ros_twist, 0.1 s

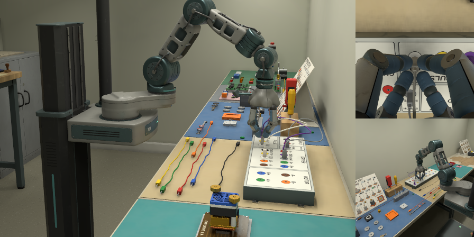R 581 15 90, 1 0 -100, 70 71 0, 16, tips 0 -18 157, 18 0 158, 0 17 158, -16 0 158. Base. Camera 617 -1551 525, -21 95 -24, 98 22 1

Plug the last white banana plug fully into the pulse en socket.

twist: {linear: {x: 0.000, y: 0.000, z: 0.000}, angular: {x: 0.00, y: 0.00, z: 0.00}}
gripper: {position: 0.007}
thumb: {thumb_x: 0.000, thumb_y: 0.018, thumb_z: 0.001}
index: {index_x: -0.025, index_y: 0.000, index_z: 0.001}
middle: {middle_x: 0.000, middle_y: -0.015, middle_z: 0.001}
ring: {ring_x: 0.020, ring_y: 0.000, ring_z: 0.001}
cmd_vel: {linear: {x: 0.000, y: 0.000}, angular: {z: 0.00}}
